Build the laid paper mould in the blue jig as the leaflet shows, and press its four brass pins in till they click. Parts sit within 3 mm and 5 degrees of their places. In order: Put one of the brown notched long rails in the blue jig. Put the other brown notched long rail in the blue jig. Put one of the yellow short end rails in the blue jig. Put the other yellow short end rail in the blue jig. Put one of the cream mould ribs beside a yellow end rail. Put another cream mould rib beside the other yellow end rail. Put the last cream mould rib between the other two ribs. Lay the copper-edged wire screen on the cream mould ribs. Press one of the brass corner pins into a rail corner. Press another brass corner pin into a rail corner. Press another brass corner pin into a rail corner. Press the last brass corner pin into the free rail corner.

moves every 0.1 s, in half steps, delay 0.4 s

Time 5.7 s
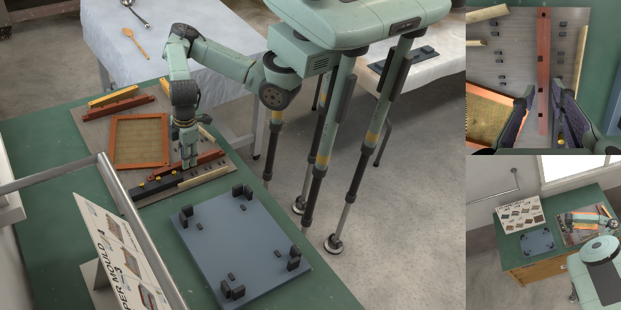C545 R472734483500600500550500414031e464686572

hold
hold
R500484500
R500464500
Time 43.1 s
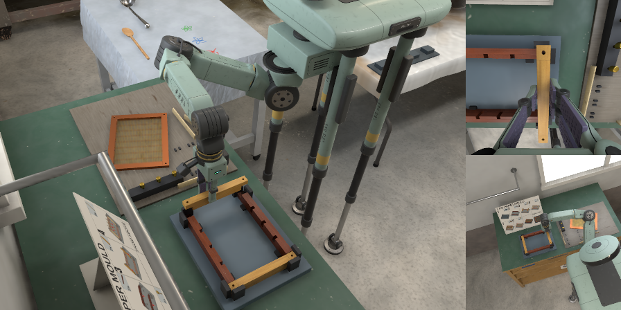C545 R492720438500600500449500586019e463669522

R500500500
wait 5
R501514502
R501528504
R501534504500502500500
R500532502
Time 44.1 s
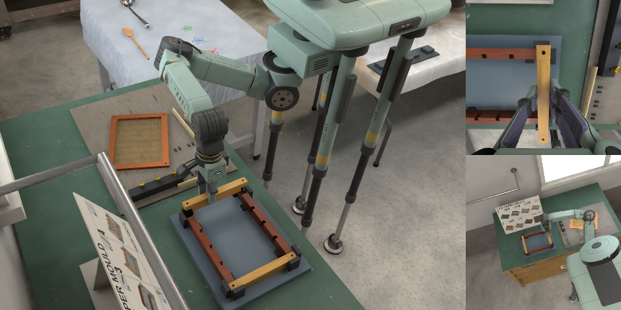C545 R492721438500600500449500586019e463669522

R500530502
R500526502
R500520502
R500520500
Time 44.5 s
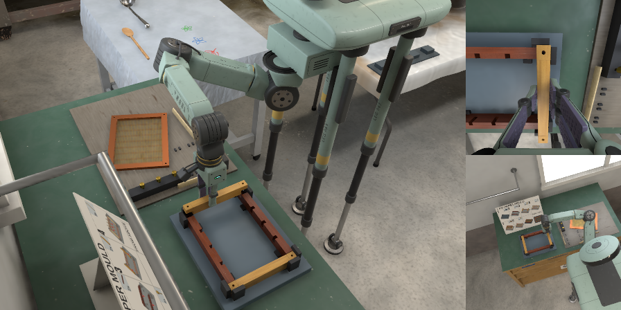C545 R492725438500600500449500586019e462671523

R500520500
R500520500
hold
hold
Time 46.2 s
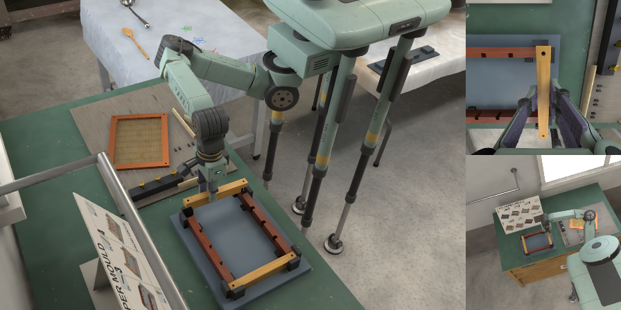C545 R492720438500600500450500587019e463669523

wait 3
R498500500504500493500
R498502500507500489500
R498516500504500491500
R498528501
R498534501
R500534500
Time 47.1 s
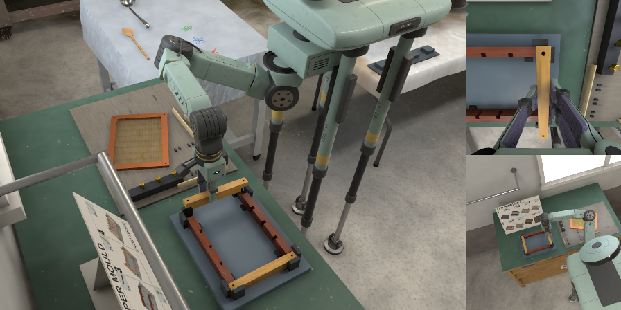C545 R492720438502600501450500587019e463669523

R500536502
R500530502
R498522500
R500516500e497512497
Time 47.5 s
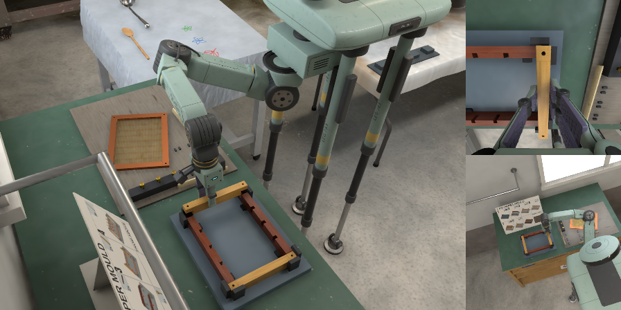C545 R492726438506600503450500586019e461672522

R500510500e497512497
R500506500
hold
hold
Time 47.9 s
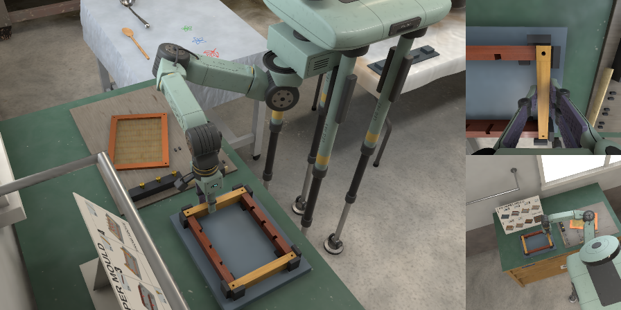C545 R492732438506600503450500586019e460675522

R500502500500500502515
R500502500500500502512
hold
hold
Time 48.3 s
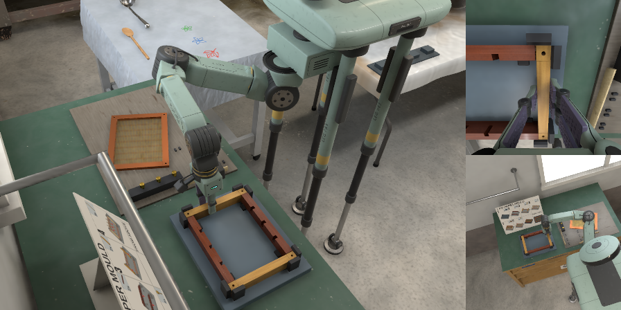C545 R492733438506600504450500586019e460677522

R500498500
R500482500
R500464500500500500488
R500446502
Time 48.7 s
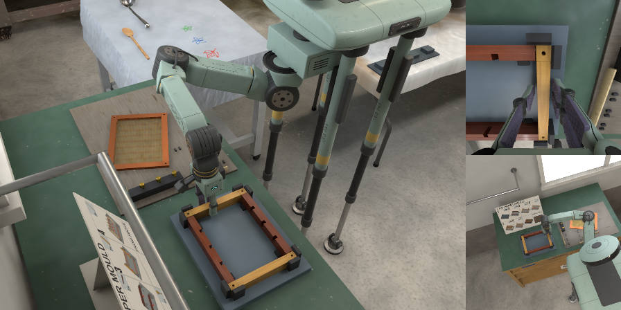C545 R492733438506600504450500586031e460677521

R498440508
R492448523500500502500
R487470544
R482486570499502504500
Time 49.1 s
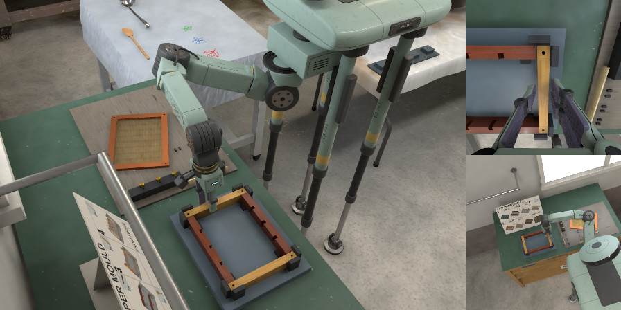C545 R492729438505600503450500586028e461675522

R475498591497502503500
R472508600497500503500
R473514596499500504500e502522604
R481520574499502504500
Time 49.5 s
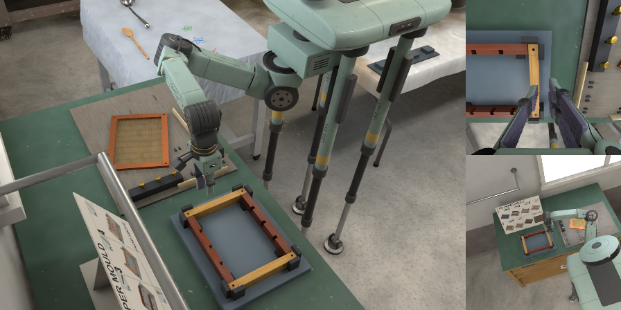C545 R490719445504600503450500587019e462670527

R487526550
R493526527
R497522512
R500514502
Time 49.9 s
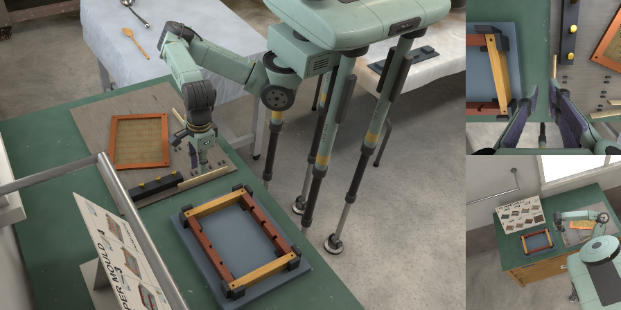C545 R484720465501600500451500587019e462672549

R500508500
R500504500
hold
hold
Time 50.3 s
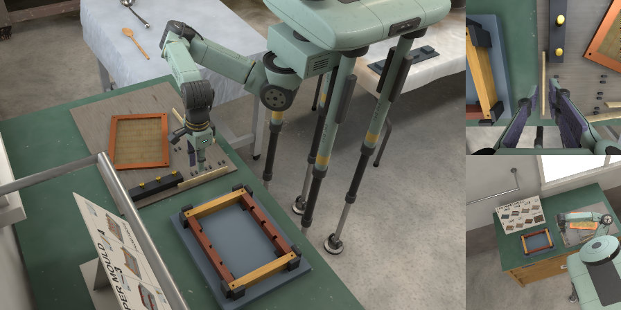C545 R483725470500600500451500587019e462676558

hold
R500518500
R500536500500500502500
R500544500
R502542500
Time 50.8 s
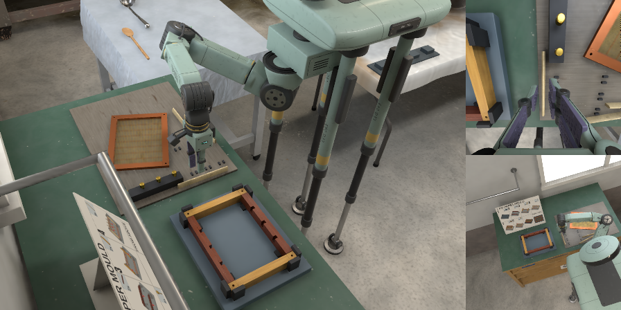C545 R483726470500600500451500587019e462676557

R502536500
R500528500
R500518500
R500510500500500500481
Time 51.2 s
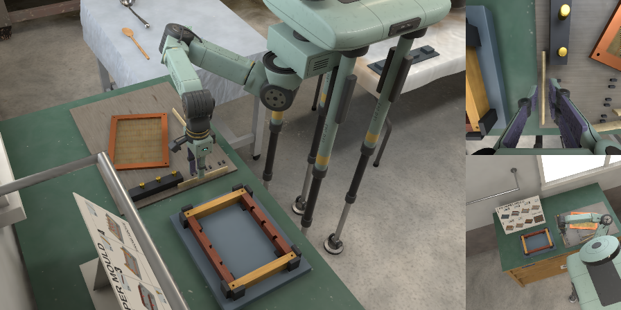C545 R483733470500600500451500587019e461678558

R500506500
hold
hold
hold
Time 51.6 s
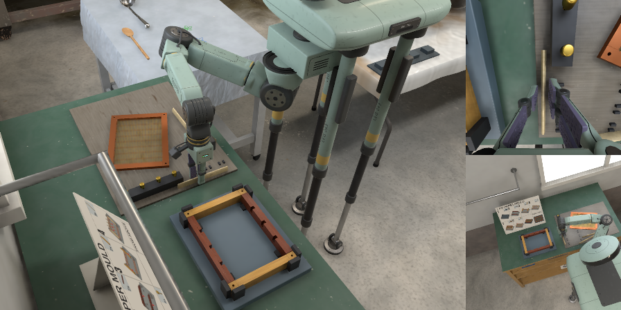C545 R483739470500600500451500587019e460681558

hold
hold
R500482500
R500462500
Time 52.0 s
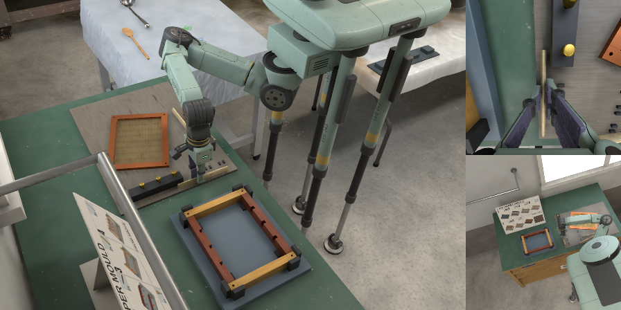C545 R483739470500600500451500587008e460681558

R500442500
R501428496e506474491
R506428483
R513440466
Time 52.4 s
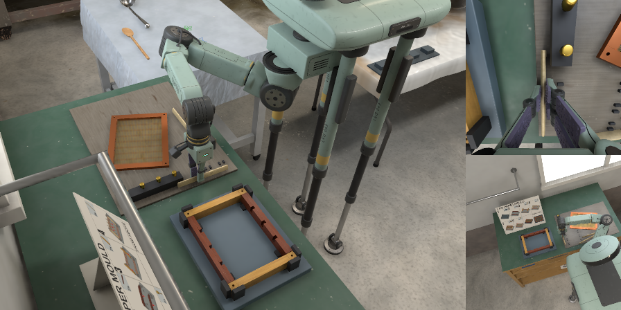C545 R483736470500600500451500587007e460680558

R525462436500498500500
R536484408500498500500
R545496390
R549500382500498500500
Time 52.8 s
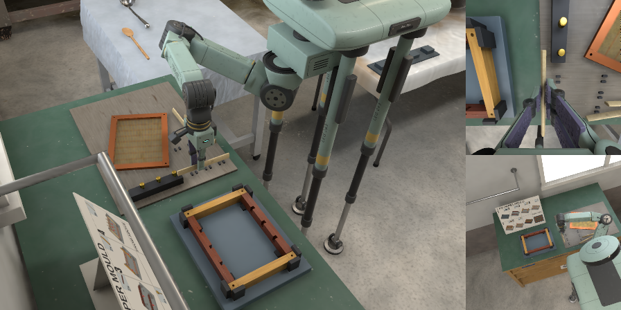C545 R484722468500600500451500587007e462675556

R546506384498498500500e511500377
R542510391e505532382
R535518412e506540404
R523522442e509524438
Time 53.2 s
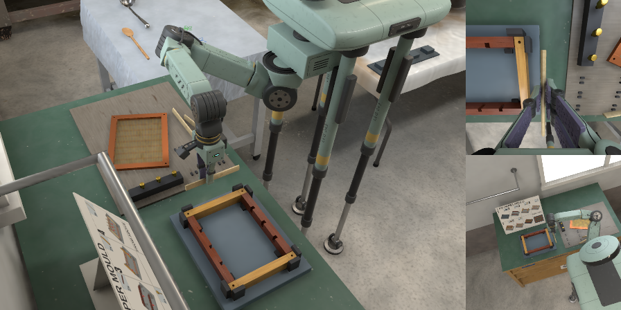C545 R492718448500600501450499587007e462668536

R512520470
R505518487
R500514498
R498508500
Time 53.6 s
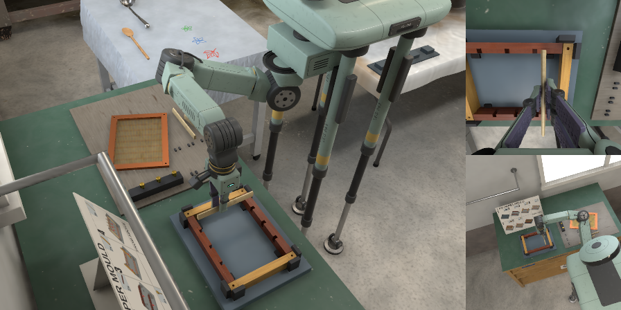C545 R501721427500600501450499586007e465672510

hold
R500500500500498500500
hold
hold
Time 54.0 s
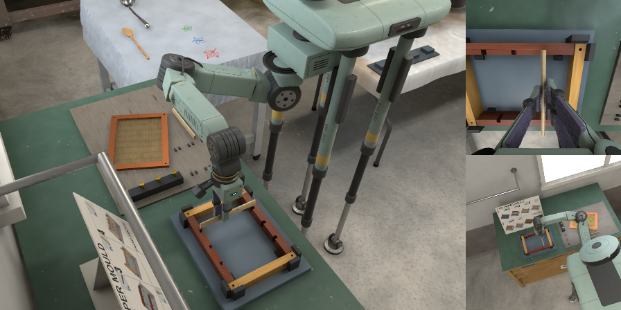C545 R502724424500600500450500586007e465674506

R500512500
R500524500500502502500
R500530500
R500528502
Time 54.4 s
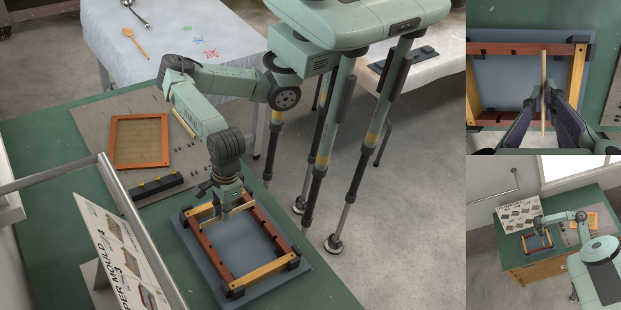C545 R502724424500600500449500586007e465674506

R500524500
R500522500
R500510500
R500504500
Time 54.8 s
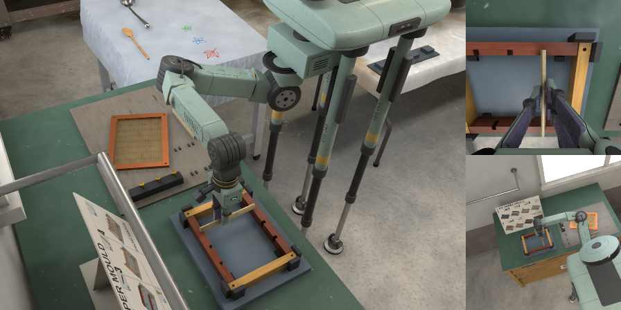C545 R502729424499600500449500586007e465675506

hold
hold
R500502500500500498514
R500502500500500498512
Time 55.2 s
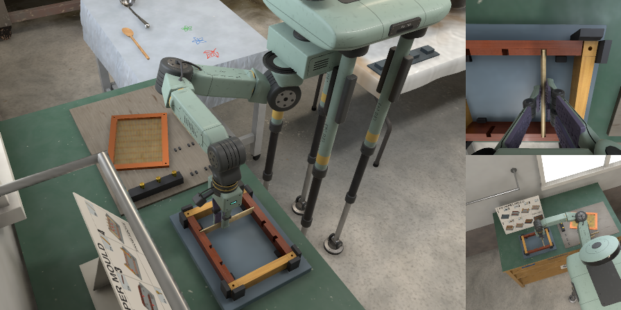C545 R502732424499600500450500586007e464677506

hold
R500500500
R500490500
R500474500
R500456502
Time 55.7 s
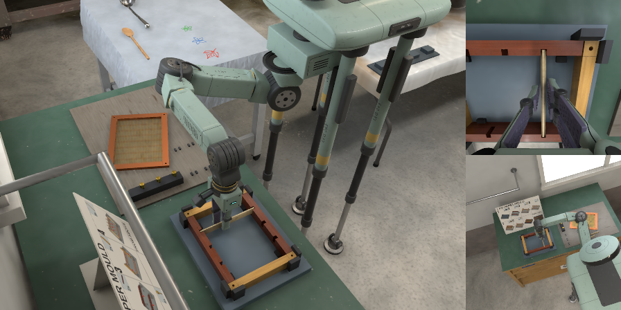C545 R502733424500600500450500586018e464677507

R499442504500498500500
R497442522502488500500
R493460546500476500500
R485480577500462500500
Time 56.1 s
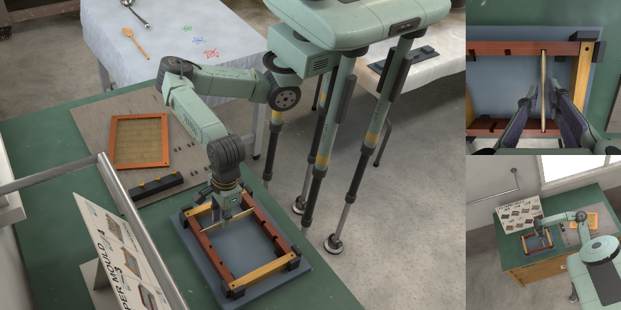C545 R502730424500600500450500586019e464676507

R479492606500446500500e470524593
R477498624502436500500e468540609
R476500634502432499500e483520632
R476502636502430499500e499510642
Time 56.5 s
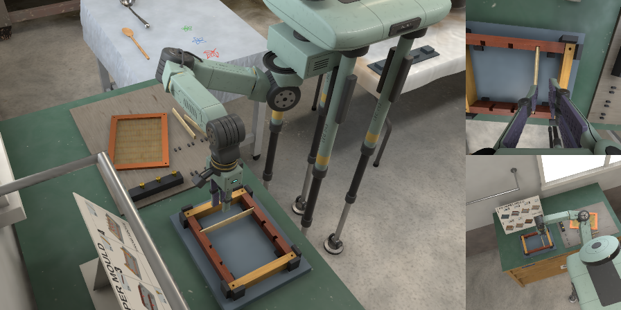C545 R501719429500600500442500581019e464672511

R475500640502428499500e515504652
R476500636502430499500e531502652
R476500636502432499500e549502655
R475502638502430499500e573498661
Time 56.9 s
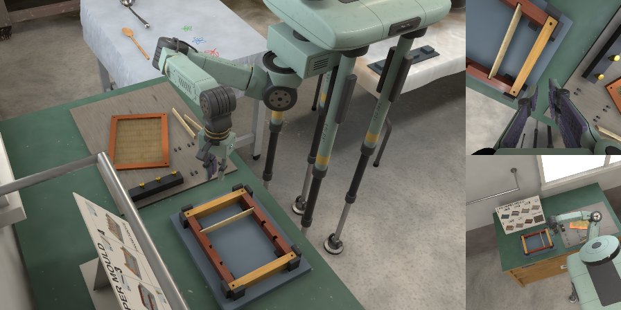C545 R495718458499600499410500543019e459677535

R476502636502430500500e595494654
R477504632502432500500e612496644
R478510628502434499500e624502631
R480518611502444499500e616504602
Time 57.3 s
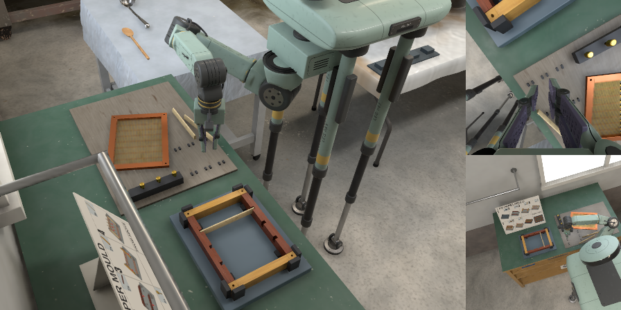C545 R489718488500600499400500492019e465678569

R486524581502458499500e586512567
R490526549502474500500e555508537
R496524524502488500500e533494517
R498518508502496500500e515490506
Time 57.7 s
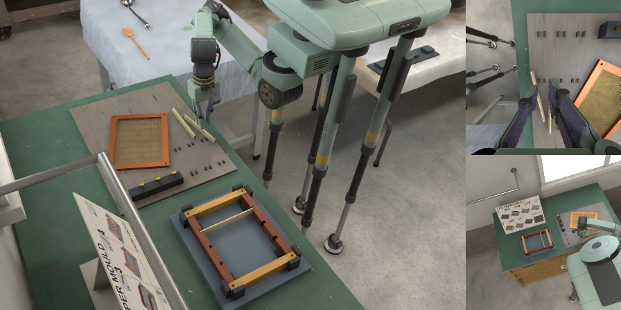C545 R484720516500600499416499446019e488678601

R500512502e504494499
hold
hold
hold
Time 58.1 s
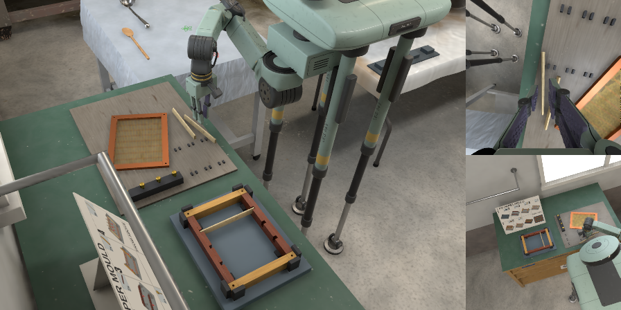C545 R482725525500600500426500433019e502680612

R500518500
R501536502
R501544502
R502542500
R502536500
